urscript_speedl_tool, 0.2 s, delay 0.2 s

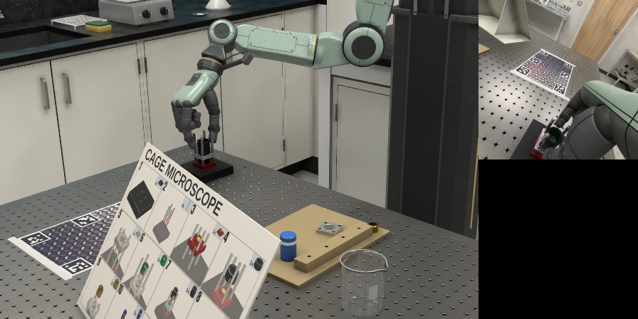R -108 569 1644, 11 98 -15, -76 -1 -64, 24, tips 19 27 149, 19 86 150, 8 54 85, -13 49 79. Camera 660, -1 36 93, 100 3 0

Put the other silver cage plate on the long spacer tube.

speedl(in_tool([0.063, 0.003, -0.139, 0.01, 0.00, -0.04]), a=5)
rq_move(202)
set_thumb([0.000, 0.000, 0.000])
set_index([0.000, 0.000, 0.000])
set_middle([0.000, 0.000, 0.007])
set_ring([0.000, 0.000, 0.000])
